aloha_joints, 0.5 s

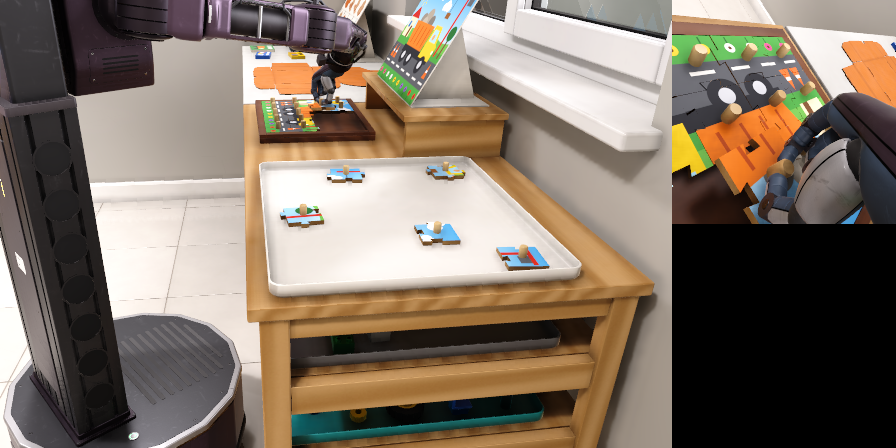R joints 81 17 -94 52 118 -57 -58, 597 -5 790, -1 -1 -100, 15 99 -1, 2, tips 16 28 90, 16 48 92, 5 37 54, -9 35 49, -18 35 44. Torso joints 555. Base. Camera -399 -1110 1161, 62 65 -43, 73 -68 2
[1.415, 0.298, -1.635, 0.902, 2.065, -0.998, -1.013, 0.03, 0.016, 0.028, 0.090, 0.016, 0.048, 0.092, 0.005, 0.037, 0.054, -0.009, 0.035, 0.049, -0.018, 0.035, 0.044, 0.555, 0.000, 0.000, 0.000]

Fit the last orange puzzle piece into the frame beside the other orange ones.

[1.397, 0.260, -1.625, 0.838, 2.066, -1.012, -1.058, 0.00, 0.016, 0.033, 0.088, 0.016, 0.044, 0.089, 0.005, 0.037, 0.055, -0.009, 0.035, 0.049, -0.018, 0.035, 0.044, 0.555, 0.000, 0.000, 0.000]
